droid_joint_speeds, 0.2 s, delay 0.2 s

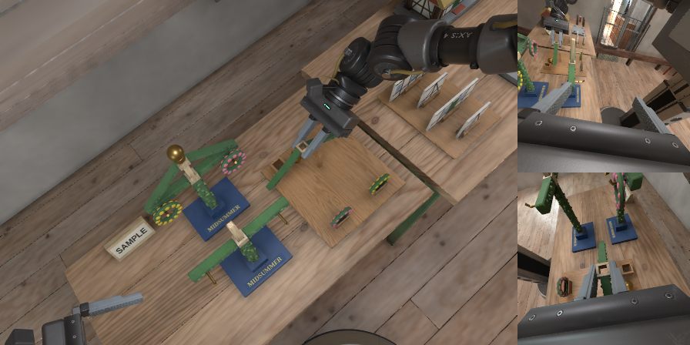R joints 89 37 -123 71 -22 50 -132, 594 -216 892, -11 76 -64, 99 14 0, 21. L joints 47 58 -39 120 -62 35 -120, 400 183 1039, -17 -90 -40, -98 15 9, 110. Torso joints 742. Base. Camera 276 -25 1594, 42 -11 -90, -51 -85 -13

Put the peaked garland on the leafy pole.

[0.21, -0.09, 0.25, 0.43, -0.13, -0.33, 0.40, 1.00, 0.00, 0.00, 0.00, -0.01, 0.00, 0.00, 0.00, 0.00, 0.000, 0.000, 0.000, 0.00]
